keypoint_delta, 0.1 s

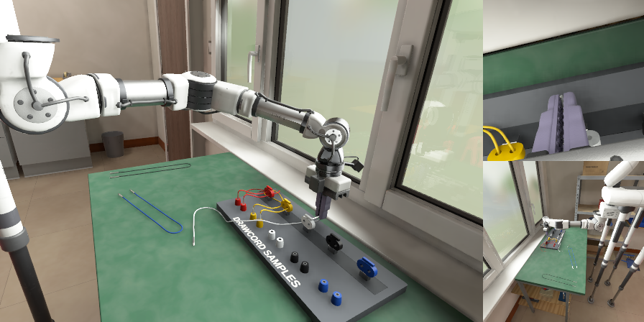R 227 398 639, 0 100 1, 49 1 -87, 3. Base. Camera 452, 1 37 93, 100 -3 0

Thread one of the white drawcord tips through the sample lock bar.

R499500499503500497498500505
